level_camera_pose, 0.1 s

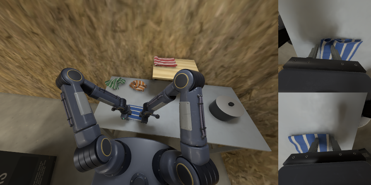R 37 772 307, -10 99 7, -18 5 -98, 41. L -93 770 331, 13 99 3, 18 -5 98, 42. Base. Head 8 52. Camera 790, 0 79 61, 100 0 0
R509693327490599507482505402041 L477693333513599503518495598042 B500500500 E500500

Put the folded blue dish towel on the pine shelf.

R509694327490599507482505402041 L477694333513599503518495598042 E499500
